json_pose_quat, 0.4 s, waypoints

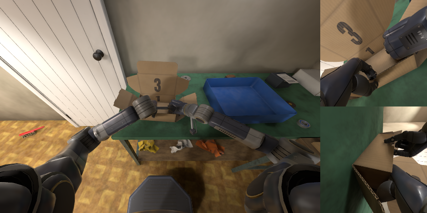R 540 -88 36, 77 -6 -63, 7 100 0, 0, tips 16 39 124, 23 51 125, 8 51 125, -10 43 56, -22 41 51. L 461 35 57, 0 -1 -100, -100 2 0, 0, tips 14 -40 123, 22 -52 123, 7 -53 123, -10 -43 56, -22 -42 51. Base. Head 0 50. Camera 107 -1 554, 64 0 -77, 0 -100 0
{"right": {"position": [0.540, -0.088, 0.036], "rotation": [0.430, 0.034, 0.902, -0.015], "gripper": 0.000, "thumb": [0.016, 0.039, 0.124], "index": [0.023, 0.051, 0.125], "middle": [0.008, 0.051, 0.125], "ring": [-0.010, 0.043, 0.056], "little": [-0.022, 0.041, 0.051]}, "left": {"position": [0.461, 0.035, 0.057], "rotation": [0.002, 0.700, -0.714, 0.003], "gripper": 0.000, "thumb": [0.014, -0.040, 0.123], "index": [0.022, -0.052, 0.123], "middle": [0.007, -0.053, 0.123], "ring": [-0.010, -0.043, 0.056], "little": [-0.022, -0.042, 0.051]}, "base": [0.000, 0.000, 0.000], "head": [0.000, 0.871]}

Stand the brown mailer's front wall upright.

{"right": {"position": [0.541, -0.088, 0.034], "rotation": [0.469, 0.037, 0.882, -0.019], "thumb": [0.021, 0.065, 0.112], "index": [0.021, 0.040, 0.120], "middle": [0.005, 0.038, 0.117], "ring": [-0.010, 0.042, 0.056], "little": [-0.021, 0.040, 0.053]}, "left": {"position": [0.463, 0.036, 0.050], "rotation": [0.002, 0.701, -0.713, 0.001], "thumb": [0.019, -0.064, 0.112], "index": [0.021, -0.044, 0.120], "middle": [0.006, -0.045, 0.119], "ring": [-0.010, -0.041, 0.057], "little": [-0.021, -0.041, 0.052]}, "base": [0.000, 0.000, -0.001]}
